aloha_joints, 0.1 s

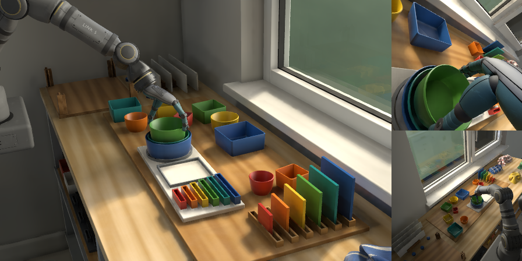R joints 41 36 12 91 -46 22 49, 521 -312 110, -2 -5 -100, 70 -71 2, 81, tips 13 -14 101, 17 93 103, 4 92 105. Torso joints 536. Base. Camera 124 -1565 651, 33 86 -39, 93 -37 -4
[0.716, 0.621, 0.207, 1.592, -0.810, 0.389, 0.863, 1.00, 0.013, -0.014, 0.101, 0.017, 0.093, 0.103, 0.004, 0.092, 0.105, 0.536, 0.000, 0.000, 0.000]

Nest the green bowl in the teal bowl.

[0.682, 0.649, 0.161, 1.600, -0.841, 0.348, 0.911, 0.98, 0.012, -0.004, 0.103, 0.017, 0.079, 0.107, 0.004, 0.083, 0.106, 0.536, 0.000, 0.000, 0.000]
